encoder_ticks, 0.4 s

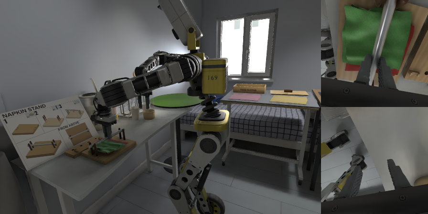R joints 99 10 -103 105 -85 77 19, 348 26 933, 0 0 -100, 96 -27 0, 50. L joints 73 55 -90 97 78 -78 -57, 446 272 835, 0 0 -100, 98 -18 0, 15. Torso joints 411. Base. Camera -188 1001 1240, 39 -88 -28, -92 -38 -7
3172,2164,878,3243,1085,2922,2266,50,2875,2670,1029,3157,2937,1165,1404,15,411,0,0,2048

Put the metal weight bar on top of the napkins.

3172,2164,877,3244,1085,2922,2266,50,2831,2652,1017,3122,2907,1213,1399,0,411,0,0,2048
